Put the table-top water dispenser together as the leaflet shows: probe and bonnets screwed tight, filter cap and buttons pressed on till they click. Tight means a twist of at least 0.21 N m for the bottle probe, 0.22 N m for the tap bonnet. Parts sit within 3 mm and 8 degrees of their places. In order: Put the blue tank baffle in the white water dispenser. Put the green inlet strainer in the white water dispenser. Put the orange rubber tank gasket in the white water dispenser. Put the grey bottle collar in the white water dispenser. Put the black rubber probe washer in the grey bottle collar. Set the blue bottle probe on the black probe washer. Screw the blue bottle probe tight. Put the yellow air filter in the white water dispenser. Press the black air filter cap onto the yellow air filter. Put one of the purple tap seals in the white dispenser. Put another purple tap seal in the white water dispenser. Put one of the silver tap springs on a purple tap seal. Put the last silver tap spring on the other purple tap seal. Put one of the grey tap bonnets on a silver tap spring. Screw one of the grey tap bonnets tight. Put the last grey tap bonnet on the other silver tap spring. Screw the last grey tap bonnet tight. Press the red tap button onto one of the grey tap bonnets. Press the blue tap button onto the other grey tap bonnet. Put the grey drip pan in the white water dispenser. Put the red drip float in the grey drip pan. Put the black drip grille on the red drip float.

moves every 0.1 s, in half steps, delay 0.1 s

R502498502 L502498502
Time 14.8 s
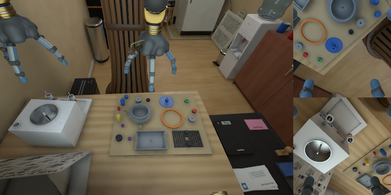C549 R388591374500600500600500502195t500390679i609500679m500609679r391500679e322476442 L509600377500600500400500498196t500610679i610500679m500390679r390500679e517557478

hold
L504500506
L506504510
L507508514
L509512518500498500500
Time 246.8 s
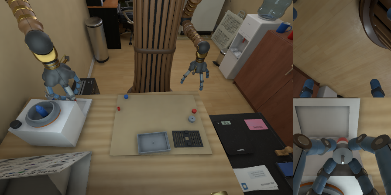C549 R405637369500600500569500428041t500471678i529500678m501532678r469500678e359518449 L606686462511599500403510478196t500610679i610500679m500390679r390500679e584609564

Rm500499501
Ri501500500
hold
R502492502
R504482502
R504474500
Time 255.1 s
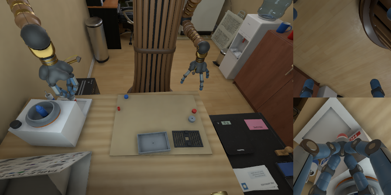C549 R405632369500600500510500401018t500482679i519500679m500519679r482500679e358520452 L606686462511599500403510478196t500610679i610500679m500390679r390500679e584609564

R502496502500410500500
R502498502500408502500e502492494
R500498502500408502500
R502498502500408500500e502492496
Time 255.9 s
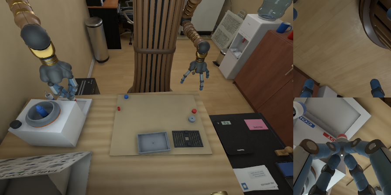C549 R405632369500600500600500495018t500482679i519500679m500519679r482500679e359517451 L606686462511599500403510478196t500610679i610500679m500390679r390500679e584610564

R502496502500408500500
R502496502500408500500e502494496
R502500502500408500500
R502498502498408500500e502496496
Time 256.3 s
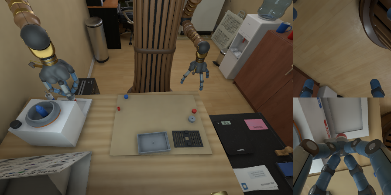C549 R406632369500600500579500562018t500482679i519500679m500519679r482500679e359515450 L606686462511599500403510478196t500610679i610500679m500390679r390500679e584609564

R502498502498410500500
R502498502500410500500e502494496
R502498502500408500500
R502496500500408500500e502494496
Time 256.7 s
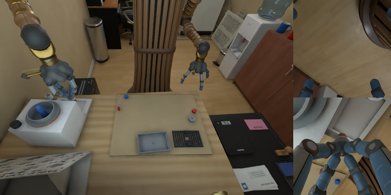C549 R406632369500600500519500598018t500482679i519500679m500519679r482500679e360514449 L606686462511599500403510478196t500610679i610500679m500390679r390500679e584609564

R500496502500410500500
R502500502498438500500
R502506502498476500500
R502510502
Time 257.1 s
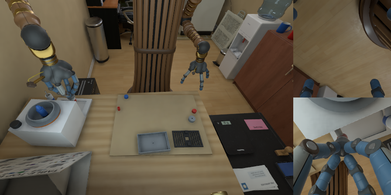C549 R406633369500600500465500594018t500482679i519500679m500519679r482500679e360514449 L606686462511599500403510478196t500610679i610500679m500390679r390500679e584610564

R502510502
R502506502500528500500e502504494
R502506502500568500500
R500506502500588500500e500506500
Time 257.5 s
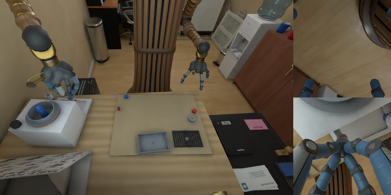C549 R406634369500600500480500598017t500481679i519500679m500518679r482500679e360514449 L606686462511599500403510478196t500610679i610500679m500390679r390500679e584609564

R500506502500594500500t500501499m499500500
R500506502500594500500r500499500
R500506502500594500500e498510502
R502506504500594502500
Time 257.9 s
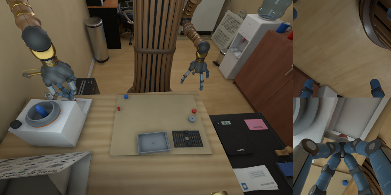C549 R406634369501600500548500588018t500481679i519500679m500518679r482500679e359516449 L606686462511599500403510478196t500610679i610500679m500390679r390500679e584610564

R502506504500594502500
R502506504500596500500m499500500r499499500e498512504
R500506504500594500500
R502506504502594500500e500510498
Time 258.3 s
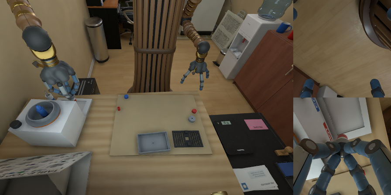C549 R406634369500600499594500534017t500481679i518500679m500518679r482500679e359517450 L606686462511599500403510478196t500610679i610500679m500390679r390500679e584609564

R502506502502594500500
R502506502500594500500
R502506504500594500500t500502499e498514504
R502506504500594500500
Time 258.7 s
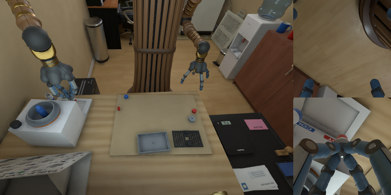C549 R405634369500600500593500464017t500481679i518500678m500518679r482500678e359520451 L606686462511599500403510478196t500610679i610500679m500390679r390500679e584609564

R502506502500594500500e500512500
R502506502500594500500
R502504504500594500500i501501501
R502504504500594500500e498516506
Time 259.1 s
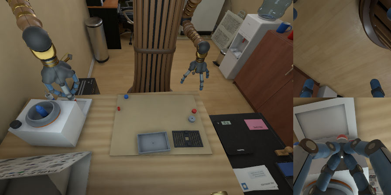C549 R405634369500600499547500412017t500481679i518500678m500518678r482500678e358522452 L606686462511599500403510478196t500610679i610500679m500390679r390500679e584610564

R502504502502594500500
R502504502502594500500t500503500r500500501e500516500
R502506502500594500500
R502506502500594500500m500501501e498516506
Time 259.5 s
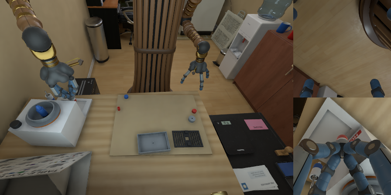C549 R405634369500600500478500403017t500482679i518500679m500518678r482500679e358525453 L606686462511599500403510478196t500610679i610500679m500390679r390500679e584610564

R502506502500594500500t500502499
R502506502500594500500r499499501
R502506502500594500500t500502498i502501501e498518508
R502506502500594500500
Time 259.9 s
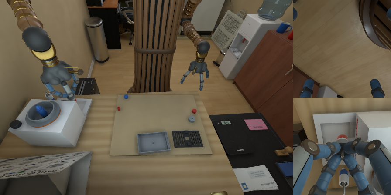C549 R405634369500600500419500441016t500482679i518500679m500518679r482501679e358529454 L606686462511599500403510478196t500610679i610500679m500390679r390500679e584610564

R502506502500594500500t500502498r498498501e500522506
R502506502500594500500
R502506502500594500500t500499500m499501501e500522506
R502506504498596500500t500498501i502501502
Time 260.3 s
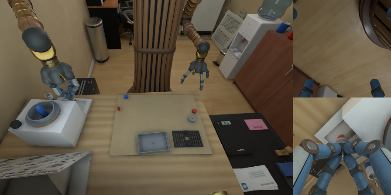C549 R406634369500600500400500508014t500484677i518500679m500518679r482501679e357532455 L606686462511599500403510478196t500610679i610500679m500390679r390500679e584609564

R502506504498596500500e500524510
R502506502500572500500m499502501
R502506502502534500500
Ri503501501r498498501
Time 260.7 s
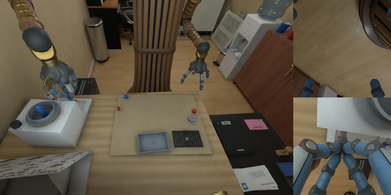C549 R405634369500600500422500562016t500482678i517500679m500517679r482500679e357536457 L606686462511599500403510478196t500610679i610500679m500390679r390500679e584610564

R502506504500502500500
Ri504501501
Rm500503501
R502500502
R502490502r497499501
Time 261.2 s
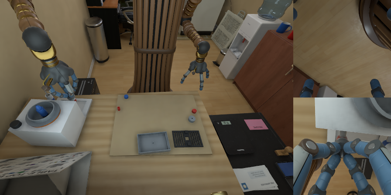C549 R405634369500600500423500563016t500482678i518500679m500517679r482500679e357537457 L606686462511599500403510478196t500610679i610500679m500390679r390500679e584610564

R504486502500480500500
R504490504500442500500i499500500m500499500r500501500e500482494
R502494504500416500500e500474492
R502496502500408500500i498499499r502501499
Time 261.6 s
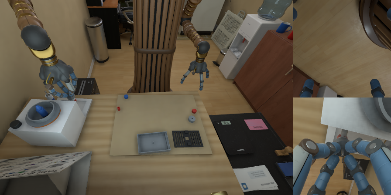C549 R405633369500600500411500546018t500482678i521501680m500520680r480499680e357534457 L606686462511599500403510478196t500610679i610500679m500390679r390500679e584610564

R502498500500408500500
R502500502500408500500e500486496
R502498502500408500500
R502498502500408500500e500482496
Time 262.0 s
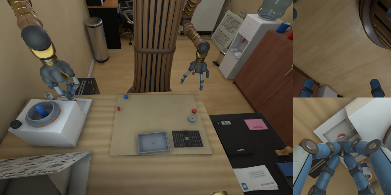C549 R405633369500600500403500476017t500482679i519500679m500519679r481500679e357530455 L606686462511599500403510478196t500610679i610500679m500390679r390500679e584609564

R502498502500408500500
R502496502500408500500e500482496
R502498502500410500500
R502498502500410500500e502484492
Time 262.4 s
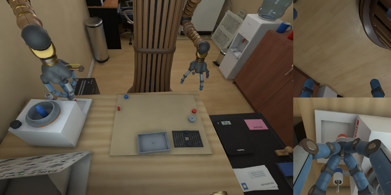C549 R406632369500600500442500418017t500482679i519500679m500519679r481500679e357527454 L606686462511599500403510478196t500610679i610500679m500390679r390500679e584609564

R502498502500408500500
R502498502500408500500
R502498502500408500500e502488494
R502498502500408500500
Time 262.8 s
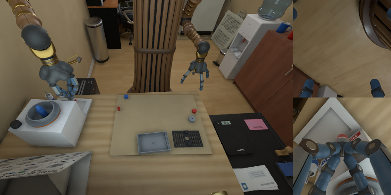C549 R405633369500600500509500400017t500482679i519500679m500519679r481500679e358524453 L606686462511599500403510478196t500610679i610500679m500390679r390500679e584610564

R502498502500408500500
R502498502500408500500e504488490
R502496502500408502500
R502496502500410500500
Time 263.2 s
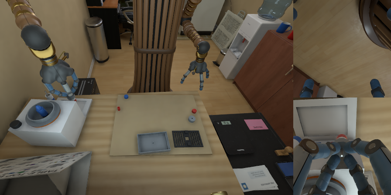C549 R405633369500600500573500431017t500482679i519500679m500519679r481500679e358521452 L606686462511599500403510478196t500610679i610500679m500390679r390500679e584610564

R502498502500410500500e502492496
R500498502500408500500
R502496502500408500500e502488494
R502498502500408500500
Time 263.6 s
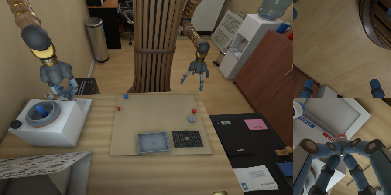C549 R405633369500600500600500495017t500482679i519500679m500519679r481500679e359519451 L606686462511599500403510478196t500610679i610500679m500390679r390500679e584611564

R502500502500408500500
R502500502500408500500e502494496
R502496500498408500500
R504496502498410500500e502490496
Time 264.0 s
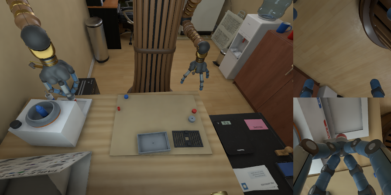C549 R405633369500600501579499562017t500482679i519500679m500519679r481500679e359517450 L606686462511599500403510478196t500610679i610500679m500390679r390500679e584609564

R502496502500410500500
R502498502500408500500
R502500502500408500500e502494496
R500496502498408500500
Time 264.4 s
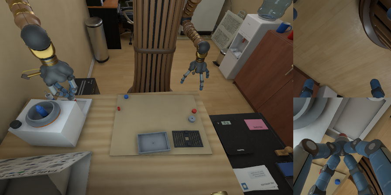C549 R406633369500600500519500598017t500482679i519500679m500519679r481500679e359516450 L606686462511599500403510478196t500610679i610500679m500390679r390500679e584609564

R502498502500424500500
R502504504500460500500
R502508502
R500508502
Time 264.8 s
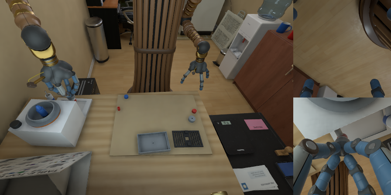C549 R406633369500600500466500594017t500482679i519500679m500519679r481500679e359516449 L606686462511599500403510478196t500610679i610500679m500390679r390500679e584609564

R502508502500516500500e502502494
R502506502500552500500e500504500
R502504500500582500500i500501500
R502504500500592500500m500501500e498512502
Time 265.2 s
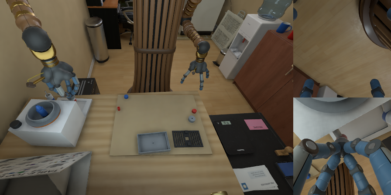C549 R405634369500600500483500599016t500482678i518499679m500518679r482500679e360516449 L606686462511599500403510478196t500610679i610500679m500390679r390500679e584610564

R500504502498594502500
R502504502498594502500m499501500e498512504
R502504504500594500500t500499501i500501501
R502504502500594500500r500500501e498514504
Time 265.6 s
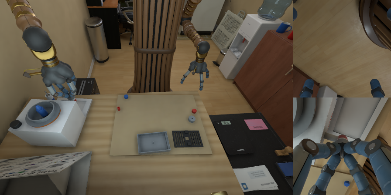C549 R405634369500600500551501586016t500482678i518500678m501518678r482500678e359518450 L606686462511599500403510478196t500610679i610500679m500390679r390500679e584609564

R502504502500594500500m499501501
R504504502500594500500e498512504
R502506502500594500500
R502506502500594500500t500498501e498514504
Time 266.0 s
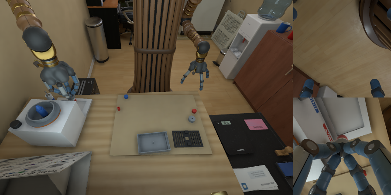C549 R405634369500600500595500531016t500482679i518499679m500518679r482501679e359520451 L606686462511599500403510478196t500610679i610500679m500390679r390500679e584610564

R502506502500594500500i501502501
R502506502500594500500r499499500e498514504
R502506502500594500500
R502506502500594500500e498518506
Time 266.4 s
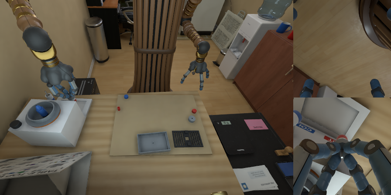C549 R405634369500600500592500461017t500482679i517499679m500518679r482500679e358523452 L606686462511599500403510478196t500610679i610500679m500390679r390500679e584610564

R502506502500596500500i502502500r499499500e498518506
R502506502500596500500t500499500
R502504502500594500500t500501499e498514506
R500504504500594500500i502502501
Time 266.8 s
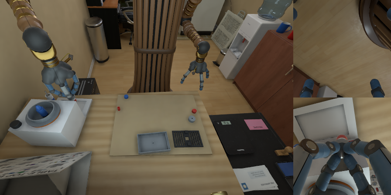C549 R406634369500600500544500410017t500480680i518500678m500517678r482500678e358527453 L606686462511599500403510478196t500610679i610500679m500390679r390500679e584610564

R502504504500594500500i502501501
R502504504500594500500r499500501e500518504
R502504504500594500500
R500504502500594500500
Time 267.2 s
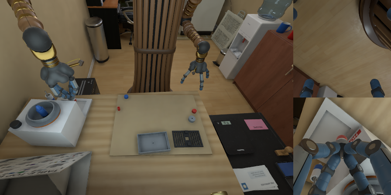C549 R406634369500600500474500403017t500481679i518501678m501518678r482500678e357529454 L606686462511599500403510478196t500610679i610500679m500390679r390500679e584610564

R502504502500594500500e500524506
R502504504500594500500i502500501m498502501
R502504504500594500500r498499501e500518506
R502504502500594500500i502500502r498499502
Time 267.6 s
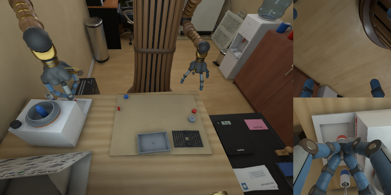C549 R406634369500600499417500444017t500481679i518501679m501518679r482501678e357534456 L606686462511599500403510478196t500610679i610500679m500390679r390500679e584610564

R502504502502594500500e502528504
R502504504500594500500i502500502r498498502e502526506
R502506504500594500500m499502501
R502506504500594500500r497498501e502528508
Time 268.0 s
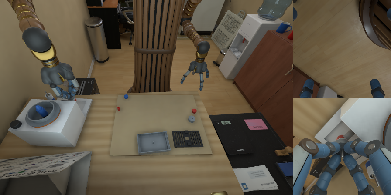C549 R405634369500600500401500512018t500481679i518500679m499519679r483501679e357538457 L606686462511599500403510478196t500610679i610500679m500390679r390500679e584610564

R502506504500586500500m500501501
R502506504500550500500r497498501
R502506502500516500500i502501501r497498501
hold
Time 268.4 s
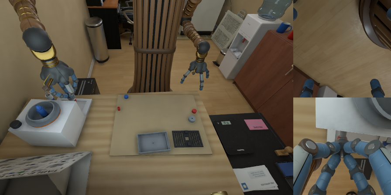C549 R405634369500600500423500563017t500481679i518499679m499518679r482500679e358543459 L606686462511599500403510478196t500610679i610500679m500390679r390500679e584610564

Rm501501500
R504504502
R502496504
R502488504500492500500t500497500i506501501m501504500r494499501
R502488502500458500500t500492500i510501500m500508500r491501500e498478494
